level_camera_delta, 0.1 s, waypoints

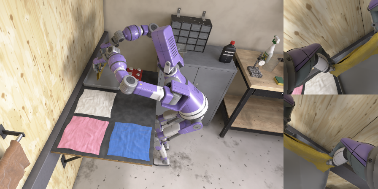R -228 928 1412, -9 100 1, -99 -9 8, 0, tips 15 37 126, 23 51 126, 4 53 126, -13 47 121. L -246 929 1221, -9 100 1, 99 9 -9, 0, tips 15 -35 126, 22 -50 125, 3 -51 127, -12 -47 122. Base. Camera 1980, 6 69 72, 100 -9 0

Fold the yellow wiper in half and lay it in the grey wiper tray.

R468506510500500502501t501521492i498489496m501492496r500500500 L467506510500500501499t502478493i498510497m501507496r500500500 B500500500
